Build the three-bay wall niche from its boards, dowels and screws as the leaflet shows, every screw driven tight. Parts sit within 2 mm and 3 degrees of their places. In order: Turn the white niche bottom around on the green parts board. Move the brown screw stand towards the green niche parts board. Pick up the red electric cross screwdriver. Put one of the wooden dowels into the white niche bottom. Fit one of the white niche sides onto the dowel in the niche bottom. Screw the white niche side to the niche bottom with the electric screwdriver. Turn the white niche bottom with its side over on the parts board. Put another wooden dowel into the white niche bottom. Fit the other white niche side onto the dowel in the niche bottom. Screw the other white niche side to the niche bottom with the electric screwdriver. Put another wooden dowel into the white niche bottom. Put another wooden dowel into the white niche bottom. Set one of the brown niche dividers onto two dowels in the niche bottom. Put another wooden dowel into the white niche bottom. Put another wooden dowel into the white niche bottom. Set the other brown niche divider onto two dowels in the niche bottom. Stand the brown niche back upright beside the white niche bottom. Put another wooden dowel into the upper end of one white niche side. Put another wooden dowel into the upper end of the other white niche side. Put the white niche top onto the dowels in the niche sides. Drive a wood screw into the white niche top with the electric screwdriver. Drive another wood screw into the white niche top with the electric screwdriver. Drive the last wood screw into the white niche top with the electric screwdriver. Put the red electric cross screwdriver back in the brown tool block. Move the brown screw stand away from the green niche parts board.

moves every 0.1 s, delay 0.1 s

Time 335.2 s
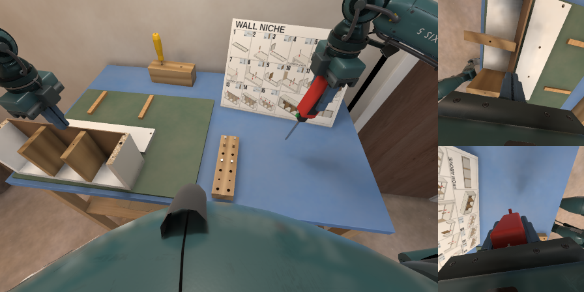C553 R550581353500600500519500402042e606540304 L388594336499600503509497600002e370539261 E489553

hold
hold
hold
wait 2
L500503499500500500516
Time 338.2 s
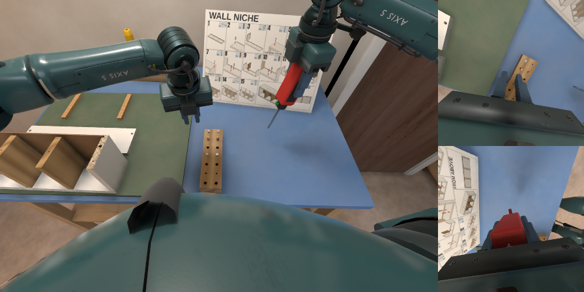C554 R545580355500600500523500403042e603540309 L485601346500598519599498510018e422542300 E487554

L530534505502510501500
L517529503
L506517501
hold
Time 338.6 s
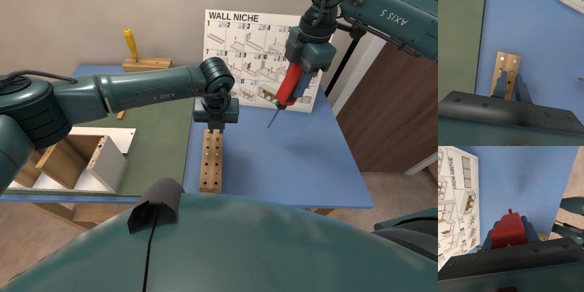C554 R545580355500600500523500403042e603540309 L497613348501598520600500497018e431548301 E487554

hold
hold
L500508500
L500516500500500501500
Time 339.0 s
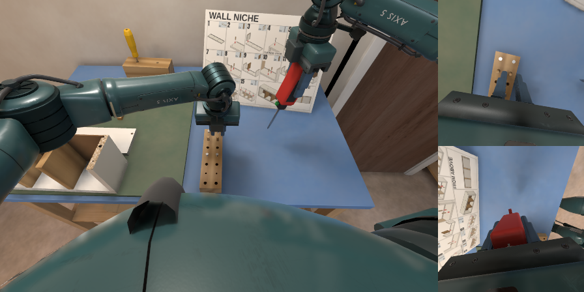C554 R545580355500600500523500403042e603540309 L497615348501598521600499497018e432549301 E487554

L499517499
L500513499500500500500
L500508500
hold
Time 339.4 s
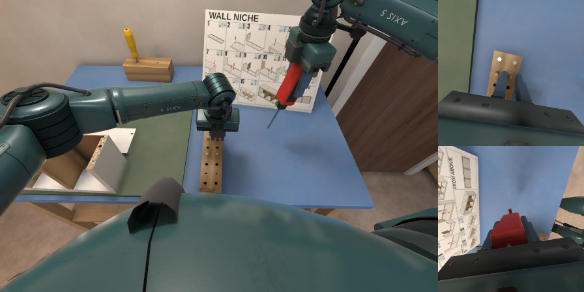C554 R545580355500600500523500403042e603540309 L497621348500598521600500498018e433552300 E487554

hold
hold
E507498
E529491
E561481
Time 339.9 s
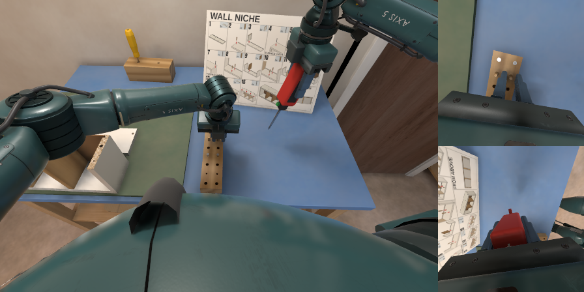C554 R547581354500600500521500402042e604540307 L499622348501598521600500496018e434552301 E487554

E595470
E621462
E635458
E635458
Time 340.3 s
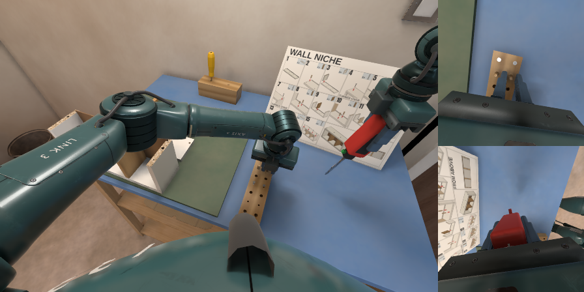C546 R591583323500600500481500402042e625542257 L544624336509598519590500457018e466555318 E511546

E621462
E595470
E559481
hold
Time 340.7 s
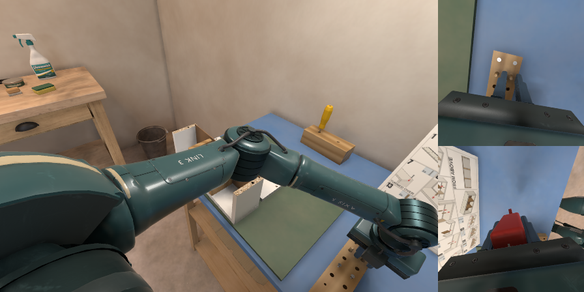C537 R623586265500600500436500423042e622545191 L589627298517598512559500419018e512558320 E539537

hold
hold
hold
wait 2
L499500500500500500482
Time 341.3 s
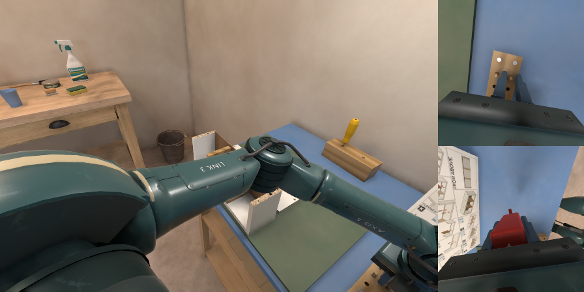C536 R625586256500600500432500427042e619546182 L593628292517598511553500415018e517558319 E543536

hold
hold
hold
hold
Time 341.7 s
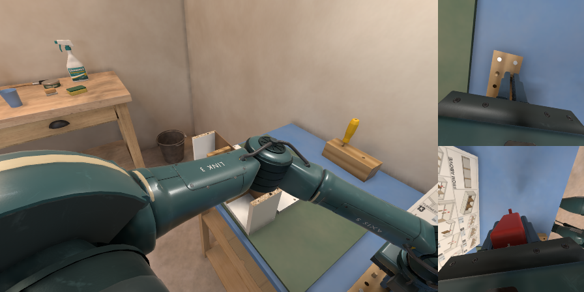C536 R625586256500600500432500427042e619546182 L593628292517598511553500415006e517558319 E543536

hold
L500499500
L500495500
L500489500
L500480503
L499472509
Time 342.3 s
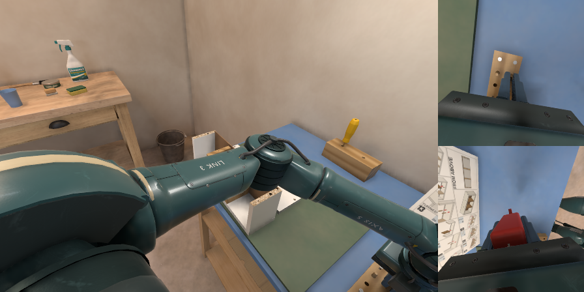C536 R625586256500600500432500427042e619546183 L593624292517598511553500415006e517556320 E543536

L496468524
L492467540
L487470550500499501500
L484475554500498501500
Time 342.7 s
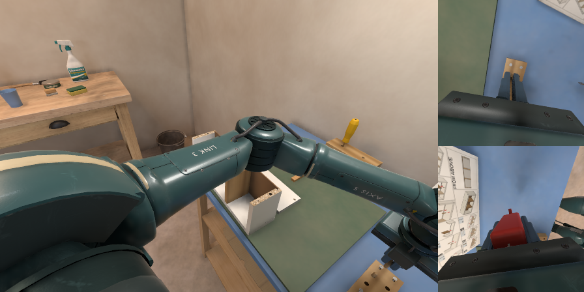C536 R625586256500600500432500427042e619546182 L591611305518598511553500415006e510548329 E543536

L480479556500494501500
L477481556501489501500
L474483556502486501500
L472485555502485501500
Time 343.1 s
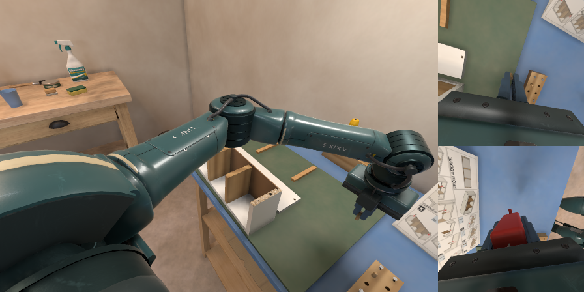C536 R625586256500600500432500427042e619546182 L583603326515598513560501420006e501545336 E543536

L470487554502484501500
L467487553501483502500
L465488552501481501500
L463489550501481501500
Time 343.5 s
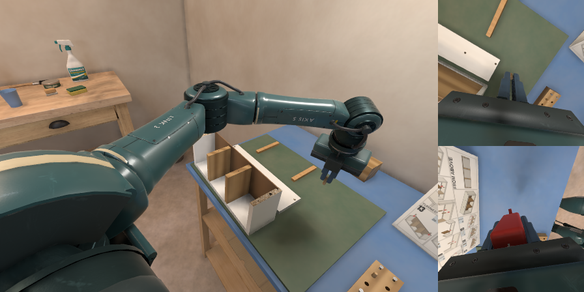C536 R625586256500600500432500427042e619546182 L570597350510598518578504437006e490541343 E543536

L461490548502481501500
L458491546501481501500
L456493545501480500500
L454493543501480500500
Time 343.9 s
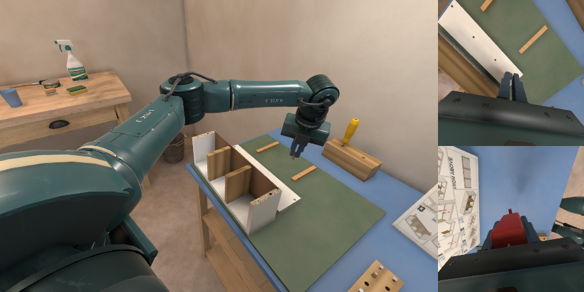C536 R625586256500600500432500427042e619546182 L551592373502598522594505465006e474539348 E543536

L452494541501479500500e471495504
L451494538500480499500e471493503
L449495536500480499500e471496502
L447497534500480499500
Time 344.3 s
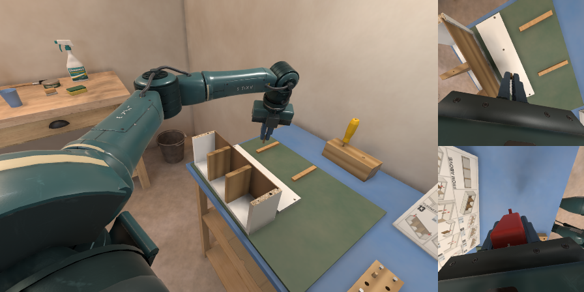C536 R625586256500600500432500427042e619546182 L533589389497597522600505491006e465537349 E543536

L446499531500480498500
L445500529500480498500
L444502525500482498500
L444504522500484498500
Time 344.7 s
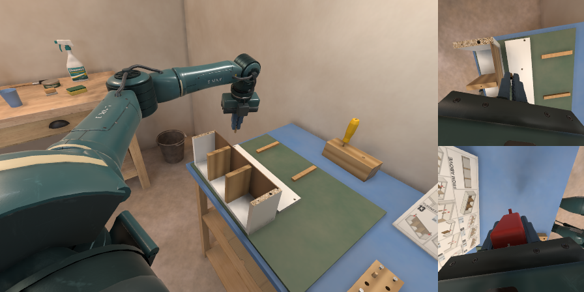C536 R625586256500600500432500427042e619546182 L507589404493598520597502525006e448538349 E543536

L453509516500489499500
L464512511
L480509505501499500500
L493503502
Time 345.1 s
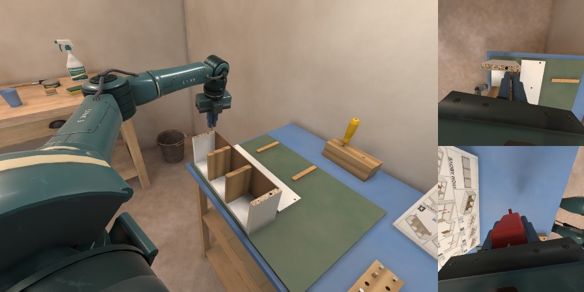C536 R625586256500600500432500427042e619546182 L490592410492598519593501537006e441539347 E543536

hold
hold
hold
hold
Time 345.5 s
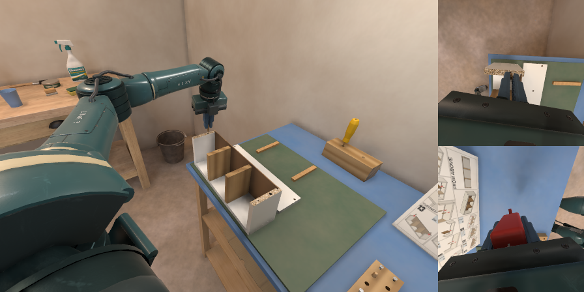C536 R625586256500600500432500427042e619546183 L488593411492598520593500538006e439539347 E543536

L499504500501500501500
L499507500502500502500
L499508500501500502500
L499506500
L500508500
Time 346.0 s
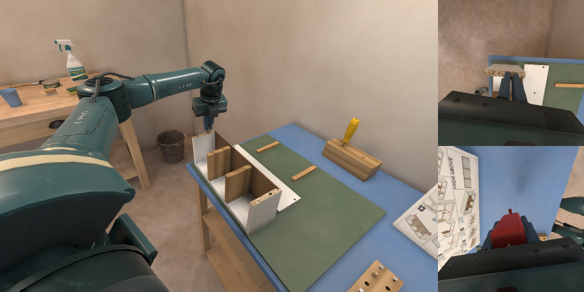C536 R625586256500600500432500427042e619546183 L488595411490597521593501538006e439540347 E543536

L500510500
L500512500
L500513500
L499508500
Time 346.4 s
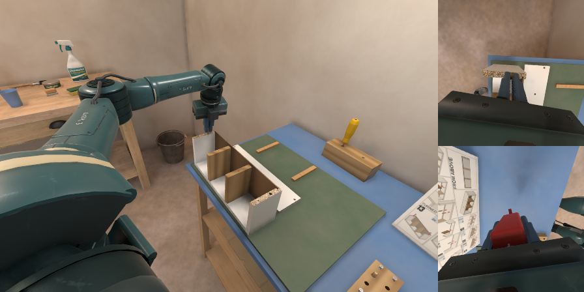C536 R625586256500600501432500427042e619546183 L488597412490597522593501538006e439541347 E543536

L499503500
hold
L500502500
hold
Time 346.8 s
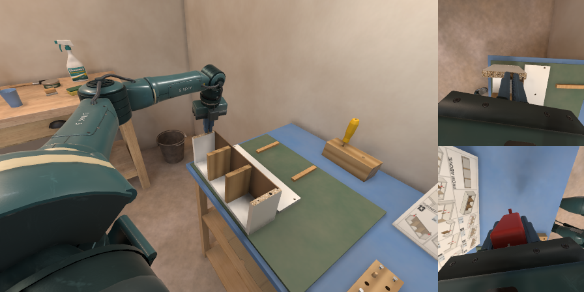C536 R625586256500600500432500427042e619546183 L488598411490597521593501538006e439541347 E543536

hold
L500501500500500500511
hold
hold
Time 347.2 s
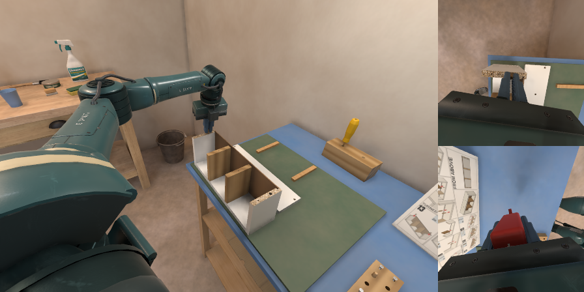C536 R625586256500600500432500427042e619546183 L488598411490597521593501538010e439541347 E543536

hold
L500495499
L500488499
L500486499
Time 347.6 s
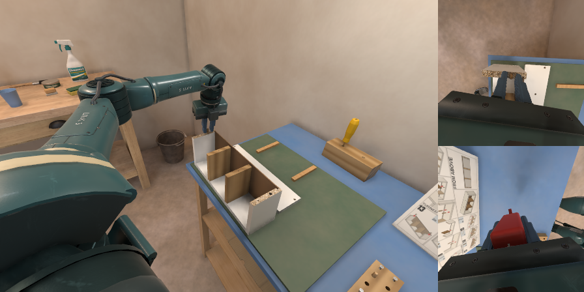C536 R625586256500600500432500427042e619546182 L488597411490597521593501538017e439541347 E543536

hold
hold
L499500500499500500500
hold
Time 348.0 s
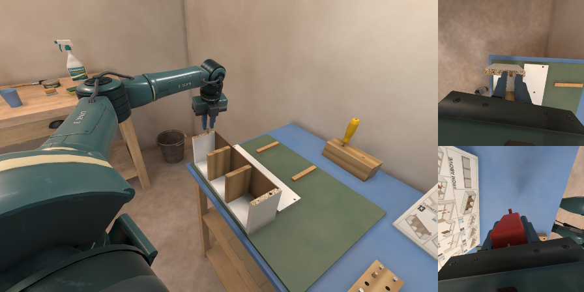C536 R625586256500600500432500427042e619546183 L488594411490597521593501538017e439540347 E543536

L500500500
L500500500500500500483
hold
L500500500
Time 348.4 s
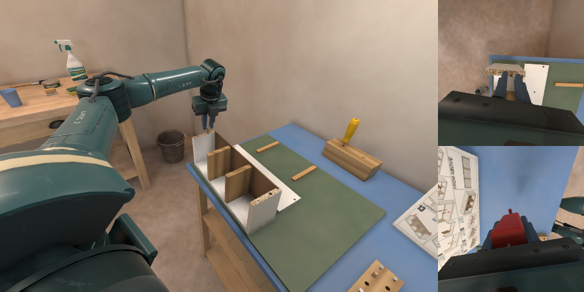C536 R625586256500600500432500427042e619546183 L488594411490597521593501538006e439540347 E543536

hold
hold
L500500500501500500500
hold
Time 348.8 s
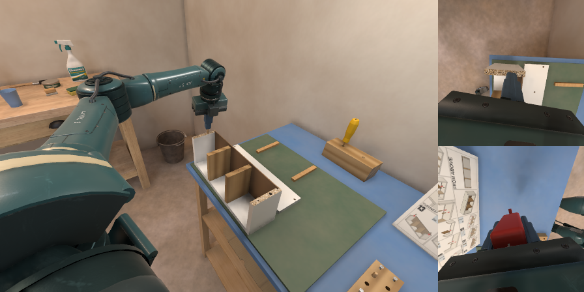C536 R625586256500600500432500427042e619546183 L488594411490597521593501538000e439540347 E543536

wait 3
L500501501
L500502501
L500506500
L500513500
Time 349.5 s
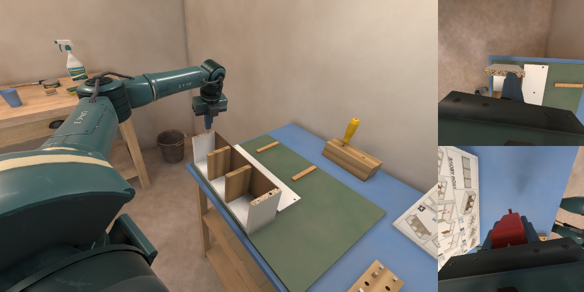C536 R625586256500600500432500427042e619546183 L488594411490597521593501538000e439540347 E543536

L500519500
L500527500
L499532500
L499536500
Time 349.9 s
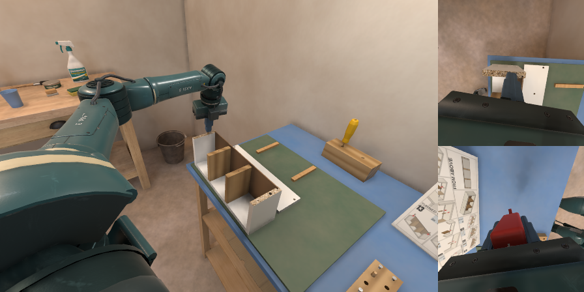C536 R625586257500600501432500427042e619546184 L488597412491597523593500538000e439541348 E543536

L499537500
hold
R500500505 L500506505499500500510
L500506505499500500505
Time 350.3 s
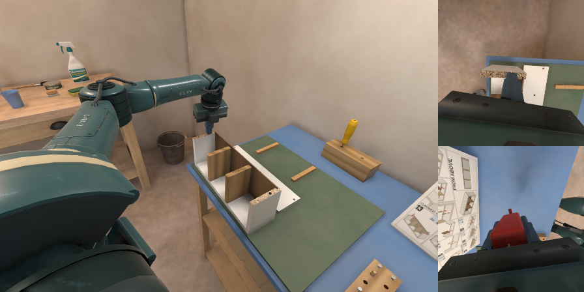C536 R625587257500600501432501427042e619546184 L488598413491596525593499538000e439542348 E543536

hold
hold
hold
E492503
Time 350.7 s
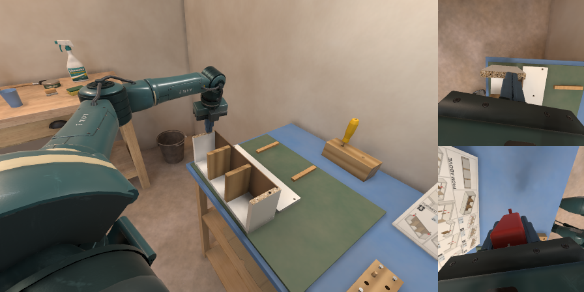C536 R625586256500600500432500427042e619546183 L488598413491596525593499538001e439542347 E543536

E469511
E437523
E404535
E380544
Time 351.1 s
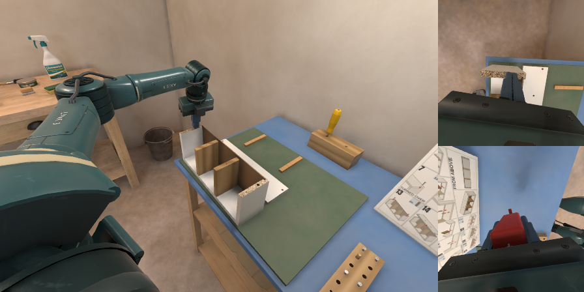C538 R622585270500600500440500420042e623545197 L469597411488596524588499548000e427541341 E537538

E371547
E378544
E401536
E436523
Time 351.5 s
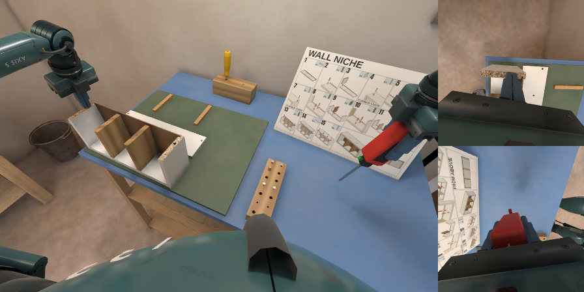C550 R579581335500600500493500400042e620541274 L374593368477597513547499588001e377537287 E504551

hold
hold
hold
hold
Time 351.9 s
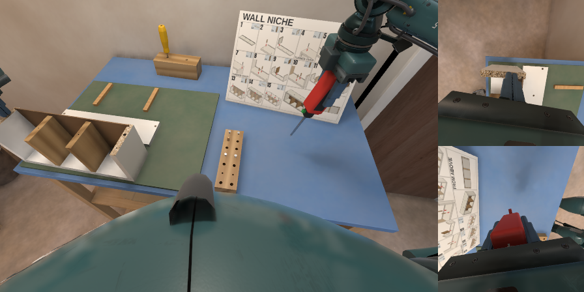C554 R561580347500600500509500400042e612540294 L354592348476597510533499594000e370536268 E494554

hold
hold
R504491501 L506495498498500499517
R511483501 L516484496497500498500
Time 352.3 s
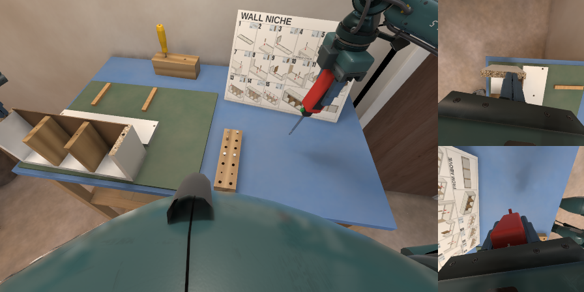C554 R561580348500600500510500400042e612539294 L353592347476597509532499595000e370536267 E494554

R525482502 L535480498
R538489502 L552486499499501499500
R543502504 L561493501499505499500
R542513504 L562498502499510498500
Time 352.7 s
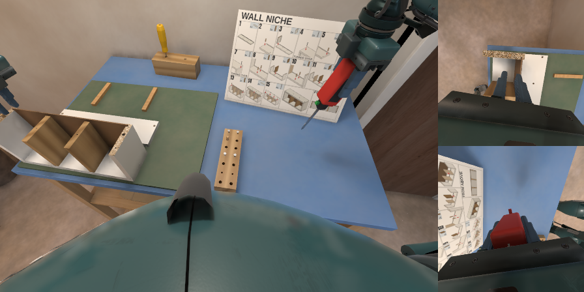C554 R571574348499600500510500400042e615537290 L367586346477597507533501594017e370534268 E494554

R533517503 L562501502498514498500
R523515502 L562502501498516498500e510499518
R511509501 L562503501498517498500e511498518
R504503500 L562505501499518498500e514499522
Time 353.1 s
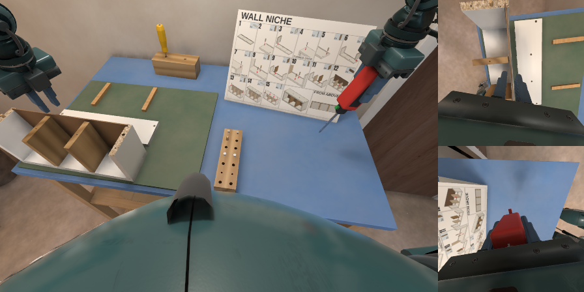C554 R586582350499600500510500400042e620539283 L397586346481598509553502585017e375534275 E494554

L563506502499519498500
L561506502499520498500
L562507501499520498500
L561508501499520498500
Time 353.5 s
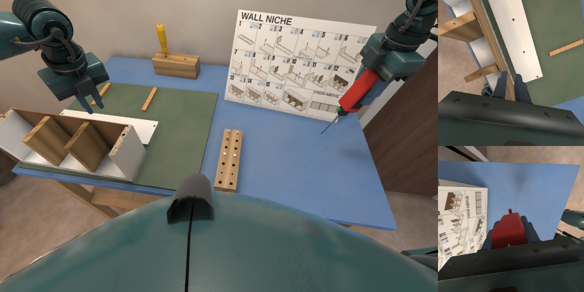C554 R586582350500600500510500400042e620539283 L421588347486598512572502569017e380535283 E494554

L562509502500521498500
L561509502500521498500
L560510501501521499500e532504524
L561512501501521499500e536503524
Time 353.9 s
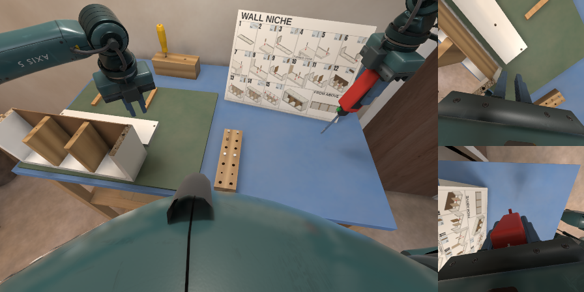C554 R586582350500600500510500400042e620539283 L451592347493599515592501540017e396538296 E494554

L560514502501521499500
L559515502501521499500
L560516501502520499500
L559519501503520500500
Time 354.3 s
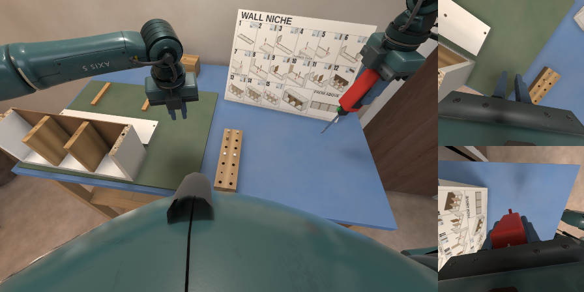C554 R586582350500600500510500400042e620539284 L477598348499598517600500509017e413540305 E494554

L556524501502518500500
L552528501502515500500
L538530501502508499500
L523529501501503499500
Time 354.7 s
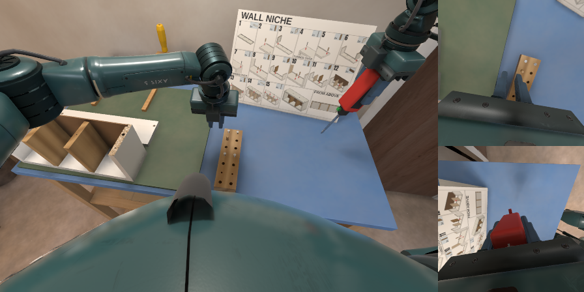C554 R586582350500600500510500400042e620539284 L499607348503598519599500487017e428545308 E494554

L509519501
hold
L500500500
hold
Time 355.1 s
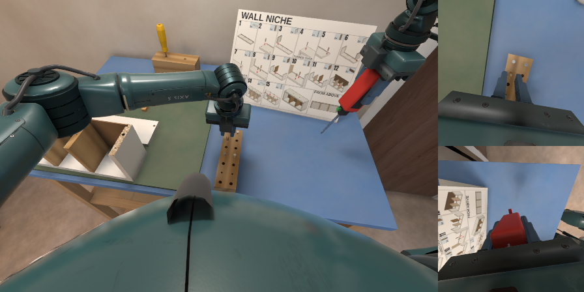C554 R586582350500600500510500400042e620539284 L505615348504598520599499484017e434550308 E494554

L500501500
L500506500
L500512500501499501500
L500514500
L500512500500500500500
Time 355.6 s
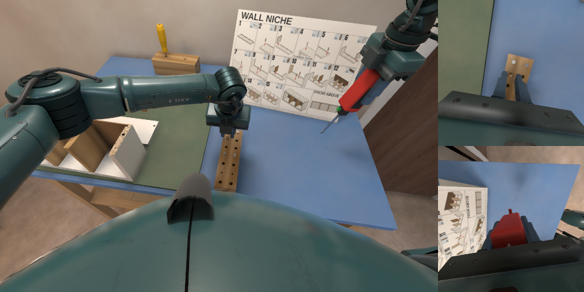C554 R586582350500600500510500400042e620539284 L505618348503598521599500484017e435551308 E494554

L499507500
hold
hold
hold
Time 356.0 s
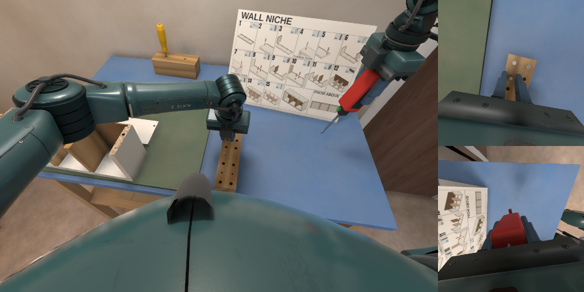C554 R586582350500600500510500400042e620539284 L505621348503598521599500484017e435553308 E494554

L500500500500500500482
hold
hold
hold
hold
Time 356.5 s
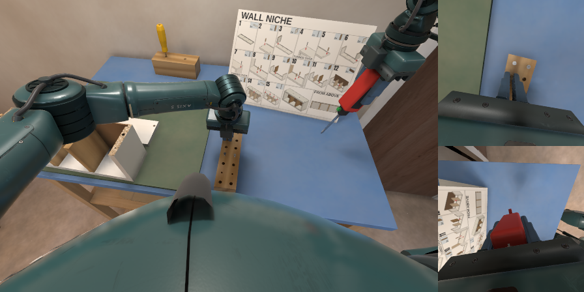C554 R586582350500600500510500400042e620539284 L505621348503598521599500484006e435553308 E494554

hold
hold
hold
L500499500
L500498500
